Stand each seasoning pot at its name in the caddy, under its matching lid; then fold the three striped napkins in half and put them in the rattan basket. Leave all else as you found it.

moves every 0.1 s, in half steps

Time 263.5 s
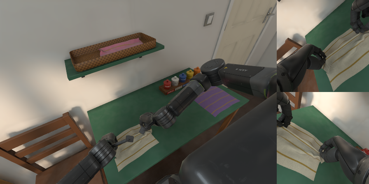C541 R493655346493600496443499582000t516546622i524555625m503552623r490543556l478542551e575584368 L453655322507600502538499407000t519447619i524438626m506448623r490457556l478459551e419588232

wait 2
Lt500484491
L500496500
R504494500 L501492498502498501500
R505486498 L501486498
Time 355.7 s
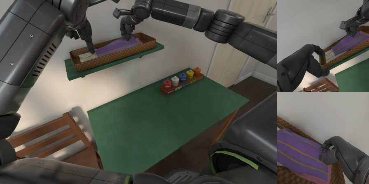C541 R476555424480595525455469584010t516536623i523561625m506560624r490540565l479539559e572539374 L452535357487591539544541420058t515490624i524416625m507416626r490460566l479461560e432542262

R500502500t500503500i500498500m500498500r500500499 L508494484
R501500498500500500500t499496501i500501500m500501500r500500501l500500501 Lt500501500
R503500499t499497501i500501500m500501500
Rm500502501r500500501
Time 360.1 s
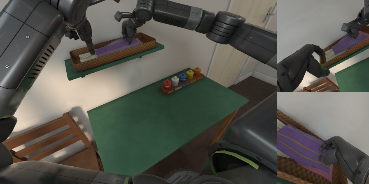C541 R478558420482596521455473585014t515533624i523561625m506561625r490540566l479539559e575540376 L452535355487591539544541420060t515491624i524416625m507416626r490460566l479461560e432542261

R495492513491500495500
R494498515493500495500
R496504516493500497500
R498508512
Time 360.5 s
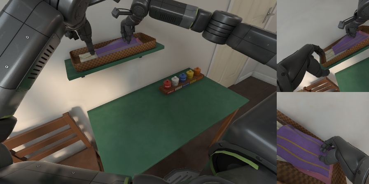C541 R477558423485598516454479586014t515533624i523561625m506561625r490540566l479539559e570539373 L452535355487591539544541420060t515491624i524416625m507416626r490460566l479461560e432542261

R500512504
R504512501500500500500
R504508500
hold
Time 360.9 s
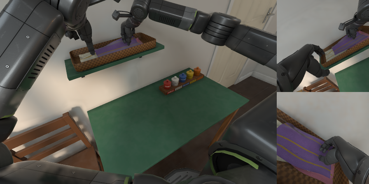C541 R477560423486598515453479586014t515533624i523561625m506561625r490540566l479539559e569540373 L452534355487591539544541420060t515491624i524416625m507416626r490460566l479461560e432542261

R503500497
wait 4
R503498499
R503500499
hold
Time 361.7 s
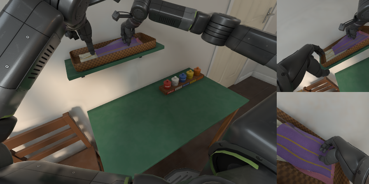C541 R477561423486598516453479586014t515533624i523561625m506561625r490540566l479539559e569540373 L452535355487591539544541420060t515491624i524416625m507416626r490460566l479461560e432542261

R504502500
hold
R504502500
hold
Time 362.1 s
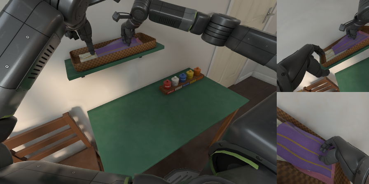C541 R477561423486598516453479586014t515533624i523561625m506561625r490540566l479539559e569541373 L452535355487591539544541420060t515491624i524416625m507416626r490460566l479461560e432542261

R503500499
R503500499
R503502499
Rt501500500
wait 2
R503500497
R504500495
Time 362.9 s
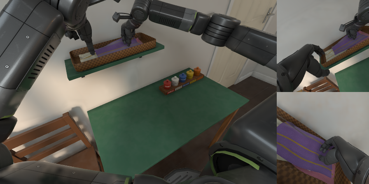C541 R477562423486598516453479586013t515533624i523561625m506561625r490540566l479539559e569541373 L452534355487591539544541420060t515491624i524416625m507416626r490460566l479461560e432542261

R507500494t501499501
R507500492
R508500490t500497501
R508500490t500496501
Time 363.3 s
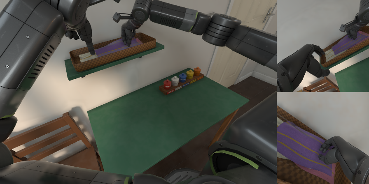C541 R477562422485598516453479586011t515535624i523561625m506561625r490540566l479539559e571541374 L452535355487591539544541420060t515491624i524416625m507416626r490460566l479461560e432542261

R507500492t500495501
R507500492
R507500492t500494501
R507500492
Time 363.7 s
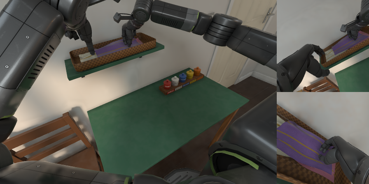C541 R478562421485598516454479586012t516535624i523561625m506561625r490540566l479539559e572541375 L452535355487591539544541420060t515491624i524416625m507416626r490460566l479461560e432542261

R507500492t499494501
R507500492
R507500492t499494501
R507500492
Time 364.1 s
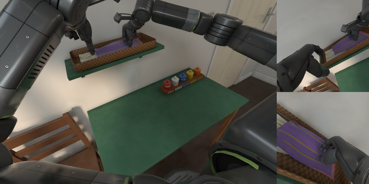C541 R479562419485598516453479586013t515533624i523561625m506561625r490540566l479539559e573541375 L452534355487591539544541420060t515491624i524416625m507416626r490460566l479461560e432542261

R508500495
R508500495
R507500494
hold
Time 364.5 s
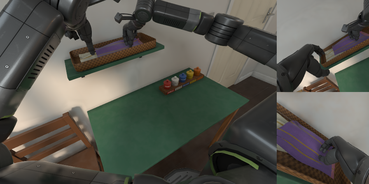C541 R479562418485598516454479586014t515532624i523561625m506561625r490540566l479539559e574542376 L452535355487591539544541420060t515491624i524416625m507416626r490460566l479461560e432542261

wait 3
Rt499495502
hold
hold
Rt499495501
hold
hold
R504494500t499495500
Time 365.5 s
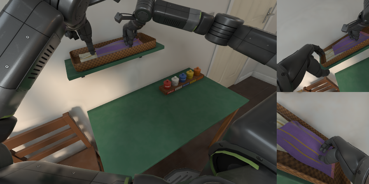C541 R480561418485598516454479586014t515533625i523561625m506561625r490540566l479539559e574541376 L452535355487591539544541420060t515491624i524416625m507416626r490460566l479461560e432542261

R504484500t498494500i500501500m500501500
R505470498
R507458494502500501500t500499500i500503501m500503500
R513450488504500501500t501500499i500504500m500503500
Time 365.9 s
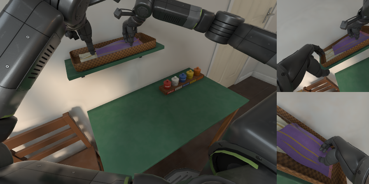C541 R480557418486598516453479586021t514527625i523562625m506563625r490540566l479539559e573539375 L452535355487591539544541420060t515491624i524416625m507416626r490460566l479461560e432542261

R519448484506500502500t501501499i500503500
R524450481505500504500t501497500i500505500m500505500
R527452478507500505500t501498500i500502500m500503500
R531458473507500505500t500493500i500507500m500507500
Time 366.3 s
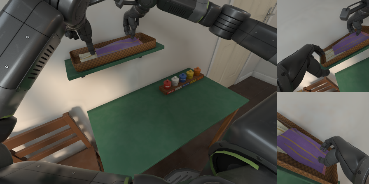C541 R484547414483597520454475585027t515526625i523567625m506568625r490540566l479539559e577535376 L452534355487591539544541420060t515491624i524416625m507416626r490460566l479461560e432542261

R534464468507500503500t500498500i500502500m500502500
R537470465506500502500t500494500i500506500m500506500e535484509
R538474461506500502500t500498500i500502500m500502500
R540480462505500504500t500493500i500507500m500507500
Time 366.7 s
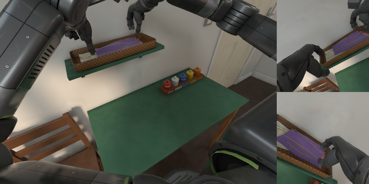C541 R490541408481595524455470584038t515521624i524573625m506573625r490540566l479539559e584533378 L452535355487591539544541420060t515491624i524416625m507416626r490460566l479461560e432542261

R541480460505500504500t500498500i500501500m500501500
R541482460506500502500t500494500i500506500m500506500
R538482461506500502500t500498500i500502500m500501500
R534484468504500501500t500493500i500507500m500507500
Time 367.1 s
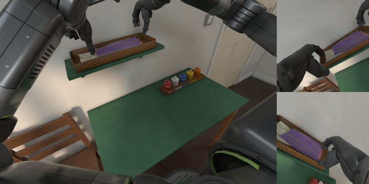C541 R497538401479594528455465583047t515516625i524578625m506578626r490540566l479539559e591532380 L452534355487591539544541420060t515491624i524416625m507416626r490460566l479461560e432542261

R529486475504500501500t500498500i500501500m500501500
R520490480t500495500i500505500m500505500
R514494486
R509496493
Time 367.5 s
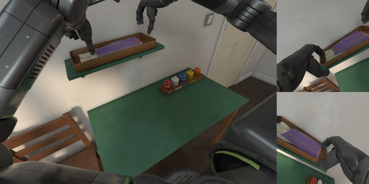C541 R501536396478593530456463582058t514511625i524583625m506583626r490540566l479539559e594531380 L452534355487591539544541420060t515491624i524416625m507416626r490460566l479461560e432542261

hold
hold
hold
R513498494t501499500i500501500m500501500 L506500496t500501500i500499500m500498500
R524500488t501497500i500502500m500503500e518496503 L509504493t500502500i500498500m500497500
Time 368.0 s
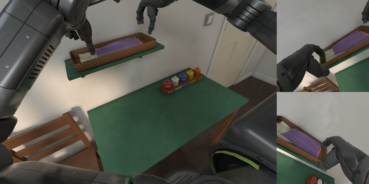C541 R502536395479593530456463582060t515509625i524585625m506584626r490540566l479539559e594531381 L452535355487591539544541420060t515491624i524416625m507416626r490460566l479461560e432543260

R539502481497500501500i500503500e530498505 L514508486498500499500t500503500i500497500m500497500
R550504476t500497500m500502500e537500505 L517512483496500499500
R563506470496500499500t500496500i500504500m500504500 L521518478494500498500t500504500i500496500m500496500
R570506467495500496500t500497500i500503500m500503500 L522520476494500498500t501502500i500498500m500498500
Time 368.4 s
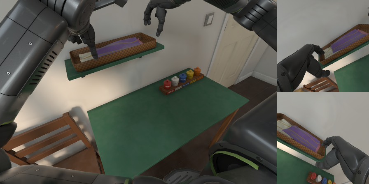C541 R509537392478593529456464582066t515506625i524587625m506587626r490540566l479539559e602531382 L454537352488592538544539419066t514493624i524413625m507413626r490460566l479461560e431543259

R577508465494500498500t500495500i500505500m500505500 L523522474494500498500t501505500i500495500m500495500
R578514468494500498500t500497500i500503500m500503500 L523524474494500498500t500503500i500498500m500498500
R579518476494498498500t500494500i500505500m500506500 L524522477494500498500t500506500i500495500m500494500
R579520483494498498500t500497500i500503500m500503500 L524522477494500498500t500503500i500498500m500498500
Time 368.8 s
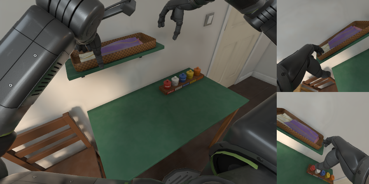C541 R526540385479594526455467583078t515500625i524593626m507593626r490540566l479539559e613534383 L459543347489593534545535418076t515499624i524408625m507408626r490460566l479461560e431545257

R581524488494500498500t500494500i500505500m500506500 L523522474494500498500t500506500i500494500m499494500
R581526494494500498500t500497500m500503500 L523522474494500498500t500502500i500497500m499497500
R580530498t500495500i500505500m500505500e583524489 L523522474495500496500t500506500i500494500m500494500
R578532502496500499500 L523524474494500498500t500503500i500497500m500497500
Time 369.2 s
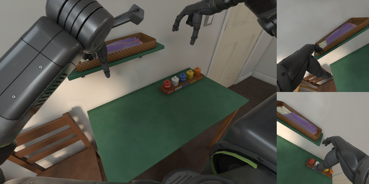C541 R540545383480595523455470584088t515495625i524599626m507598626r490540566l479539559e629539382 L463547342491595531545532417086t515504624i524403625m506403626r490460566l479461560e431546254

R578532502496500499500t500495499i500504500m500505500 L523522474494500498500t500505499i500495499m500494499
R576530503496500499500t500497499 L522522476494500498500i500497500m500496500
R565524503496500499500t500496499i500503499m500504500 L519518479t500504499i500496499m500495500
R552520503 L513514483496500499500t500501500i499500500m500499500
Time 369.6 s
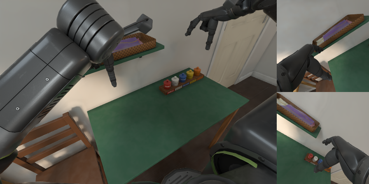C541 R555551384480596521454472585096t515490624i524602626m507603626r490540566l479539559e645545377 L467552337492596528546528416096t515509624i524396625m506396625r490460566l479461560e431546252

R536514501m500502500 L509510488t500502500i500498500m500498500
R523510500498500499500 L505506491
R511504500 Li500499500
L501500498
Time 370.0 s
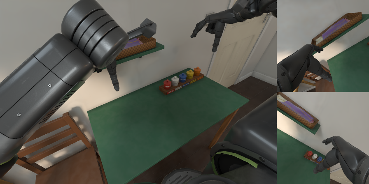C541 R562554384481596520454474585096t515488623i524604625m507606626r490540566l479539559e652547374 L469554335493596527546527415096t515512623i524395625m506394626r490460566l479461560e431547252

hold
hold
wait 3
R497500501 L497500501
hold
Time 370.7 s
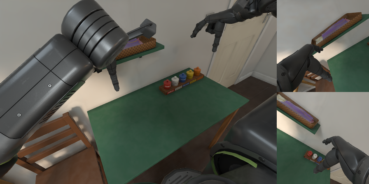C541 R562554384481596519454474585096t515488623i524604625m507606626r490540566l479539559e652547374 L469554335493596527546527415096t515512623i524394624m506394626r490460566l479461560e431547252

hold
R500498500
hold
hold
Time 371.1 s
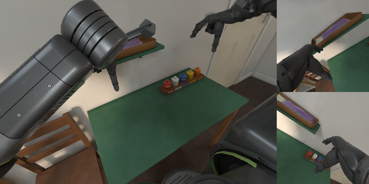C541 R562554384481596519454474585096t515488623i524604625m507606626r490540566l479539559e652547374 L468554335493596527546527415096t515512623i524394624m506394626r490460566l479461560e431547251

hold
hold
hold
hold
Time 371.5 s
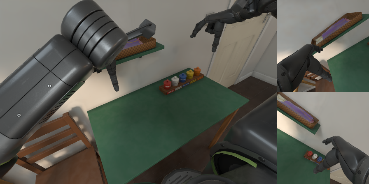C541 R562554384481596519454474585096t515488623i524604625m507606626r490540566l479539559e652547374 L468554335493596527546527415096t515512623i524394624m506394626r490460566l479461560e431547251

done
